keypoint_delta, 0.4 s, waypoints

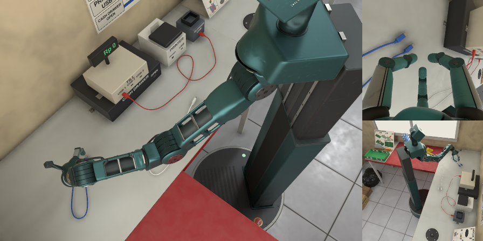R -388 1014 425, -13 71 69, 79 -35 50, 26, tips 0 -21 152, 18 11 152, -19 11 152. Base. Camera 1918, -3 87 50, 100 3 0

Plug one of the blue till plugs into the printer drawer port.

R478581524498500501498500502t500500500i500500500m500500500 B500500500
